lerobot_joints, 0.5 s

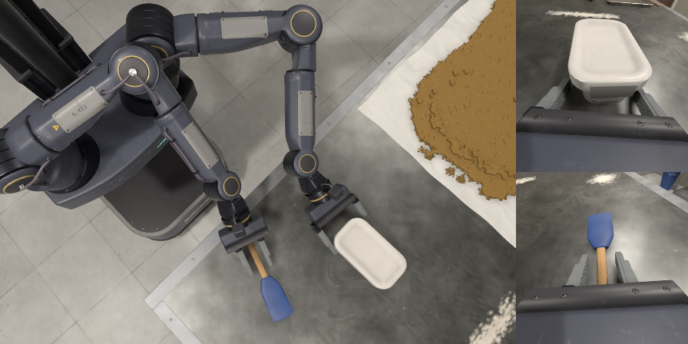R joints -76 96 -60 92 142 -11 119, 582 18 15, 82 -30 -49, -34 -94 0, 42. L joints -129 -80 -118 94 12 -36 84, 691 227 17, 91 -12 -39, -13 -99 0, 100. Torso joints 469. Camera 593 14 1045, -17 16 -97, 71 70 -1
{"right_j1.pos": -76.2, "right_j2.pos": 96.0, "right_j3.pos": -60.4, "right_j4.pos": 92.4, "right_j5.pos": 142.4, "right_j6.pos": -11.2, "right_j7.pos": 119.2, "right_grip.pos": 38, "left_j1.pos": -129.4, "left_j2.pos": -80.0, "left_j3.pos": -118.2, "left_j4.pos": 94.0, "left_j5.pos": 11.7, "left_j6.pos": -36.1, "left_j7.pos": 83.8, "left_grip.pos": 91, "t1.pos": 469.1}

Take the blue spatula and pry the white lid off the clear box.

{"right_j1.pos": -76.0, "right_j2.pos": 95.8, "right_j3.pos": -60.3, "right_j4.pos": 92.3, "right_j5.pos": 142.3, "right_j6.pos": -11.4, "right_j7.pos": 119.0, "right_grip.pos": 2, "left_j1.pos": -129.4, "left_j2.pos": -80.1, "left_j3.pos": -118.2, "left_j4.pos": 94.0, "left_j5.pos": 11.3, "left_j6.pos": -36.2, "left_j7.pos": 83.7, "left_grip.pos": 60, "t1.pos": 469.2}
